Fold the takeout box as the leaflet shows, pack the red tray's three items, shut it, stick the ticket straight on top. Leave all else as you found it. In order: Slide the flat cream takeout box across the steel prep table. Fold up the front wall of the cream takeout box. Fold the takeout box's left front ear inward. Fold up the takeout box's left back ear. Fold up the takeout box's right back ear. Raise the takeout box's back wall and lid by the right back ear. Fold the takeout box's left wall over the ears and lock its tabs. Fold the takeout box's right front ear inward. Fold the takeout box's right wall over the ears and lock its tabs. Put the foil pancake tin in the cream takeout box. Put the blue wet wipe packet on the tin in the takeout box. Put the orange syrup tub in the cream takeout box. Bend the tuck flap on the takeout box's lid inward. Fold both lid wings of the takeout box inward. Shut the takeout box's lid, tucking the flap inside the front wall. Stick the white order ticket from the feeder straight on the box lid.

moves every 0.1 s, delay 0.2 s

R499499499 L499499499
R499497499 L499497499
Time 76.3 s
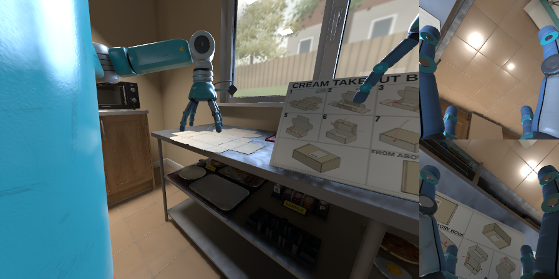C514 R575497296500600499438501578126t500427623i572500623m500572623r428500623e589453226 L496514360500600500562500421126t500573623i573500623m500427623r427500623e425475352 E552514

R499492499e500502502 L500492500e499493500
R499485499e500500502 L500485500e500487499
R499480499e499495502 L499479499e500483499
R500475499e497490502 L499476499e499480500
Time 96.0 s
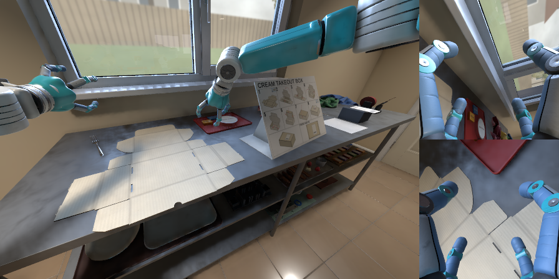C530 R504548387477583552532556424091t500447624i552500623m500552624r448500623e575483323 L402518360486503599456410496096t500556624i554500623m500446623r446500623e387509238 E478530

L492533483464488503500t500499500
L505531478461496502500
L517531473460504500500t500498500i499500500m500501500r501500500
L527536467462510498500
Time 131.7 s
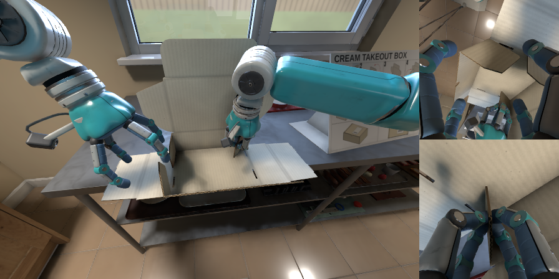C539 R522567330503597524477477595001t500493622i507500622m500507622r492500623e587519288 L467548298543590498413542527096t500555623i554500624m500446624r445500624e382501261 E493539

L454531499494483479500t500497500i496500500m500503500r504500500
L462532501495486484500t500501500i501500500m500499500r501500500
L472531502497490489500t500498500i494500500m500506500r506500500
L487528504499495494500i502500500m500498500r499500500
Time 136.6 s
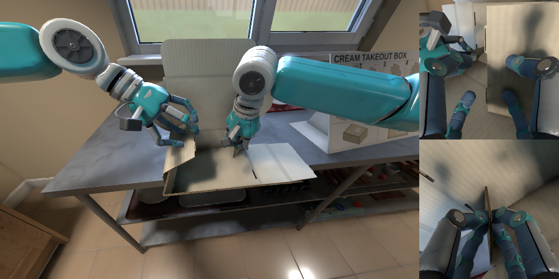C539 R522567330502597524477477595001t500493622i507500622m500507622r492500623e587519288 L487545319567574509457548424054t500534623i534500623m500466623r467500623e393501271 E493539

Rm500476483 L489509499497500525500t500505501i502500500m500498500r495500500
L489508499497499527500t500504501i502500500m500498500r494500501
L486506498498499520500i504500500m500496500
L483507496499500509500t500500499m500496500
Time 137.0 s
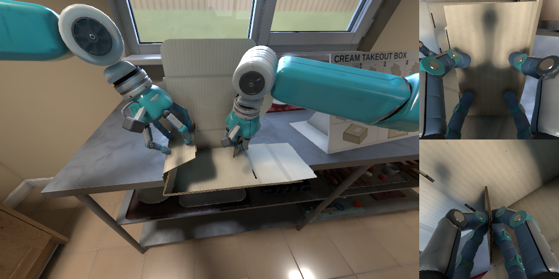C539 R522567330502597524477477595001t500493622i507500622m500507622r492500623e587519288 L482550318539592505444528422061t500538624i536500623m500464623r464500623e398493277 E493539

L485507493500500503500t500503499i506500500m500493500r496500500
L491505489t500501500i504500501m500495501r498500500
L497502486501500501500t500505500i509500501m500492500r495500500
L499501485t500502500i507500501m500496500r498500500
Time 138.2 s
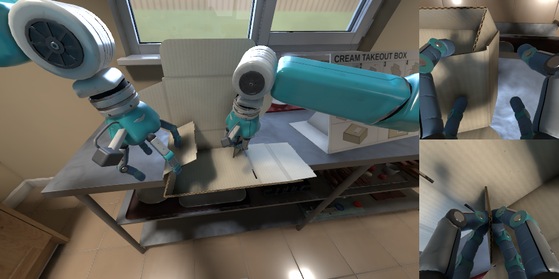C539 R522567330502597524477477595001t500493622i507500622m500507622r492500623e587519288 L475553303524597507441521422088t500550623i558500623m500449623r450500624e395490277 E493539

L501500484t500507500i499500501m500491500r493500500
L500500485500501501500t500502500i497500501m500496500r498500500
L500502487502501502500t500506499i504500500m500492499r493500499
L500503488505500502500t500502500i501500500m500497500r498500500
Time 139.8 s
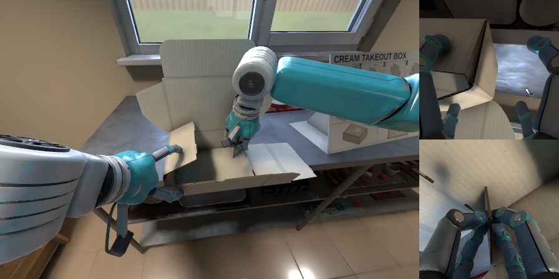C539 R522568330502597524477477595001t500493622i507500622m500507622r492500623e587519288 L474561301515575564438558447112t500560623i562500623m500435623r440500624e396504271 E493539

Lt500497501i487500502m500510502r509500501
Lm500510502
L500500501499499501500t500495500i488500501m500511502r507500500
L499500501i489500501r504500500
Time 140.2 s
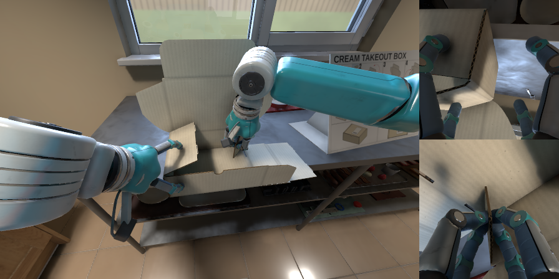C539 R522568330502597524477477595001t500493622i507500622m500507622r492500623e587519288 L474561303516576564438557447107t500558624i561500624m500438623r445500624e396502272 E493539

Lt500497500m500510501r503500500
Lt500504499i501500499m500501499r491500499
Li502500499
L500501501497500500500t500502499i502500499m500503499r494500499
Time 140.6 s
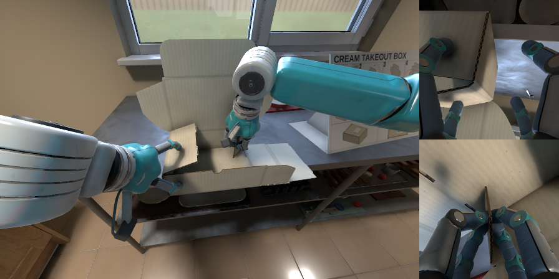C539 R522568330502597524477477595001t500493622i507500622m500507622r492500623e587519288 L474561304515576563438557446100t500554624i558500624m500441624r450500624e396502272 E493539

L501502503488500499500t500496500i495500501m500505501r507500500
L502503504479500498500t500491501i488500502m500512502r515500500
L503502505475500498500t500493501i489500501m500511502r512500500e502479512
L502500505474499497500t500495500r508500499e503478512
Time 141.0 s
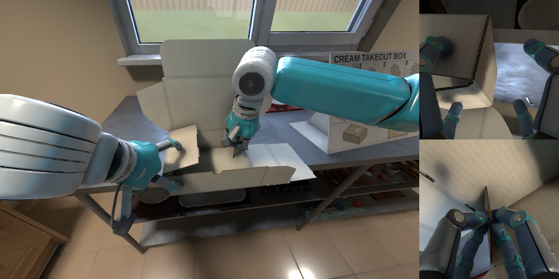C539 R522568330502597524477477595001t500493622i507500622m500507622r492500623e587519288 L474562304516583554438551440102t500555623i559500623m500440622r447500624e396501273 E493539

L501497504473499496500t500497500i493500500m500509501
L500494503472500495500t500497499i493500499m500509500r504500499
L501493503472500495500t500495500i492500500m500510500r505500500
L501494504476499495500t500501499i503500499m500503499r494500500
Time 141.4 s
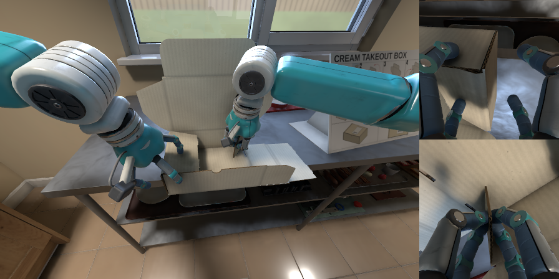C539 R522567330502597524477477595001t500493622i507500622m500507622r492500623e587519288 L475561304521596519440529425089t500548624i551500624m500446624r457500623e396492277 E493539

L501496507487499496500t500503500i499500499m500501500r502500500
L501499510497500497500t500501500i501500499m500504500r495500500
L501501511502500498500t500497500i496500500m500504500r501500500
L501501512503499498500t500491500i490500500m500512500r510500499
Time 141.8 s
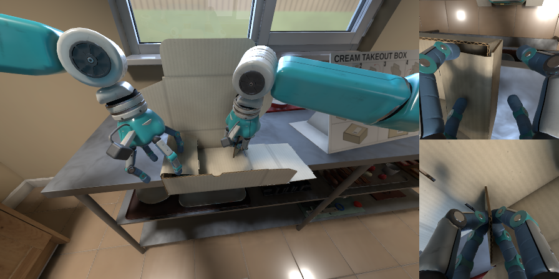C539 R522567330502597524477477595001t500493622i507500622m500507622r492500623e587519288 L476559306528596495442513420086t500548623i549500623m500449623r457500623e398489278 E493539

L501501512503499498500t500485498i480500498m500520498r520500496
L501501512503500498500t500486498i481500497m500519498r520500496
L500502512503500499500t500484496i479500495m500523495r517500495
R500506498 L500503511503499499500t500504501i505500501m500499501r490500503
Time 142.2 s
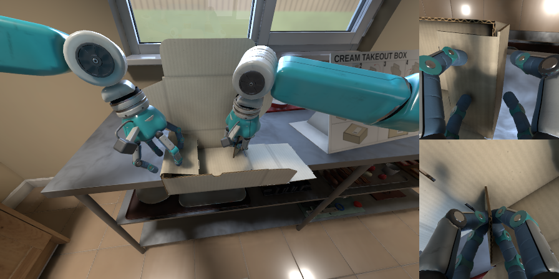C539 R522567330502597524477477595001t500493622i507500622m500507622r492500623e587519288 L476559312532595500442519421062t500537622i536500622m500461622r469500621e398490278 E493539

R500502498 L501502510505499498500i510500503m500494502r484500504
R500500498 L502504508506499500500t500508502m500490503r484500504
R500499498 L503509503506499509500m500492502r494500501
L505513499506499516500i499500500m500500501r501500499
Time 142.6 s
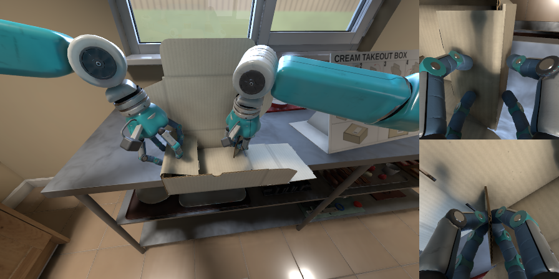C539 R522567329502597524477477595001t500493622i507500622m500507622r492500623e587519288 L477559316534594506443526422058t500536623i535500623m500465623r465500623e398491278 E493539

L504515499504498518500t500495499i490500498m500510498r511500498
L502516499503498516500t500489498i482500496m500519495r518500496
L500515499503499512500m500517495r516500496
L499513499502499509500t500494499i489500498m500508498r509500498e517502504
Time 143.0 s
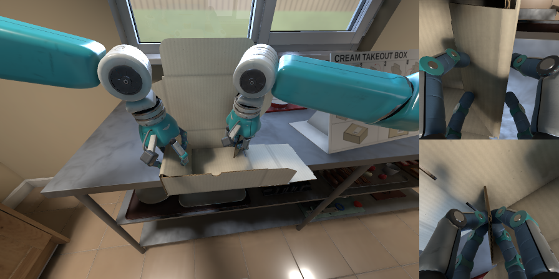C539 R522567329501597523477478595001t500493622i507500622m500507622r492500623e587519288 L478566317513598513440518422055t500535622i535500622m500467623r467500622e406491282 E493539

L500508499501500505500t500492498i491500498m500508498r511500497
Lt500491498i492500499m500508499r512500497
L500500498t500491498i492500498m500509498r513500497
L499501498t500491497i490500497m499510497r514500496
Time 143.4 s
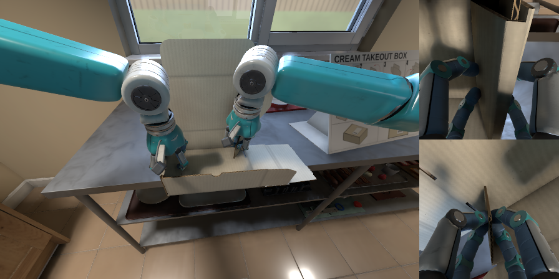C539 R522567329501597523477478595001t500493622i507500622m500507622r492500623e587519287 L477570317502599515440513421035t500526621i523500620m500478620r475500620e413492284 E493539

L499501498499500501500t500491497i489500496m499512496r515500495
L498501498t500490496i487500495m499513494r516500493
Lt500489496i486500495m499514494r517500493
Lt500489495i485500493m499516493r518500492
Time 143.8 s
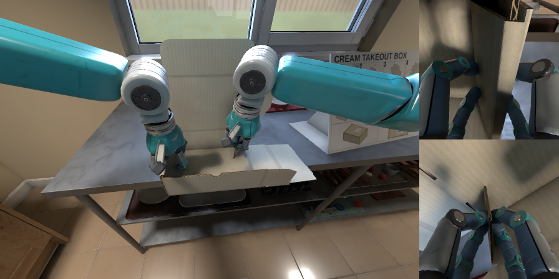C539 R522567329501597523477478595001t500493622i507500622m500507622r492500623e587519287 L477570317501599515440513421034t500525621i523500621m500478621r476500621e413491284 E493539

L499501499t500488495i483500493m499517492r519500491
Lt500487495i482500492m499518492r520500491
Lm499518492
Rt500520485i471500476m500469473r532500473 L499501499t500486493i480500490m498520490r522500489
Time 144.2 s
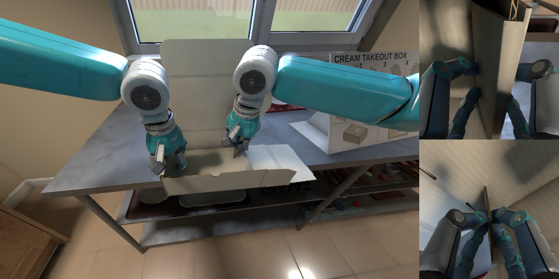C539 R522567329501597523477478595001t500493622i507500622m500507622r492500623e587519287 L477570317501599515440513421033t500524621i523500621m500478621r477500621e413491284 E493539

Rt500526477i464500463m500462460r539500460 L498501499t500485493i479500489m498521489r523500488
R500501500t500527476i464500462m500462459r539500459 Lt500485492i479500489m498522488r523500487
R500502500 L498500498t500486493i480500489m498521488r523500487
R501504500t500526477 Li483500491m498519490r522500488
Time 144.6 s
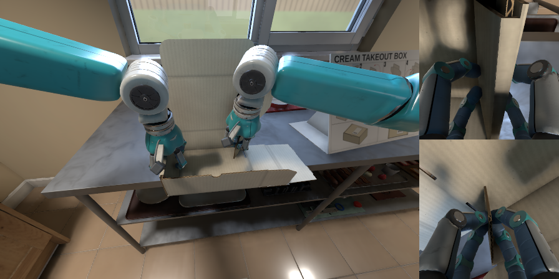C539 R522567329501597523477478595001t500493621i507500622m500507622r492500623e587519287 L476570317501599515440513421027t500521620i519500620m500481620r480500620e413491284 E493539

R501506500 L500499499500500501500m498515492r519500489
R501507500 L500498499t500488495i481500489m500520489r522500487
R501507500 L499498500t500488494i480500488m500520487r523500486
L498498500t500487493i479500486m500521485r524500484
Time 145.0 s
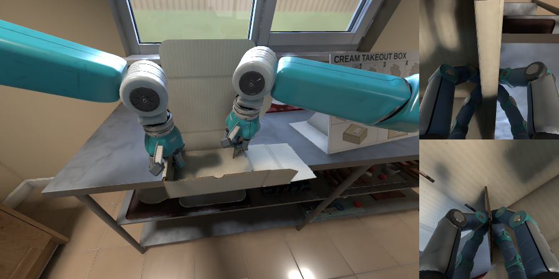C539 R522568329502597524477477595000t500493621i507500622m500507622r492500623e587519288 L476571317500599515440512421013t500514617i512500617m500488617r485500618e413492284 E493539

Lt500487492i478500484m500522484r525500482
Lt500486491i477500483m500523483r526500481
Li476500482m500524482r527500480
Lt500485490i475500481m500525481r528500479
Lm500526480r529500478
Lt500484489i474500480m500527479r529500477
Lt500483488i473500478m500527477r530500475
hold
Lt500482487i472500476m500529475r531500473
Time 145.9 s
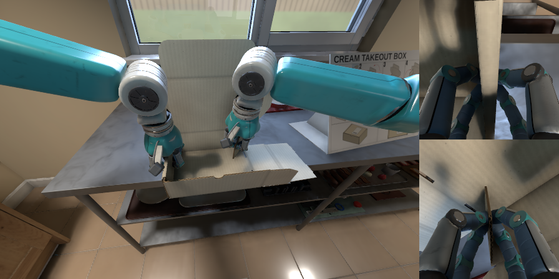C539 R522568329502597524477477595000t500493621i507500622m500507622r492500623e587519288 L476570317500599515440512421011t500513618i512500618m500488618r486500619e413491284 E493539

L498500501504500501500t500486491i476500482m500525481r527500480
L497503503514500503500t500491495i482500489m500518488r521500487
L498505504520500504500t500495497i488500493m500512492r515500491
L498508503518500503500t500498499i492500496m500508495r511500494
L499512503513500502500t500500501i495500498m500506497r508500496
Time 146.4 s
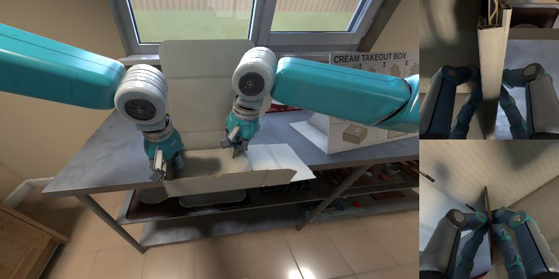C539 R522568329502597524477477595000t500493621i507500622m500507622r492500623e587520288 L475571317498596528439521423011t500513618i512500618m500488619r486500620e412492284 E493539

L499516503t500501501i497500499m500504498r506500497
L499516503t500501501i498500500m500502499r505500498
L499511502500500500500i500500501m500501500r504500499
Li501500501m500500501r503500499
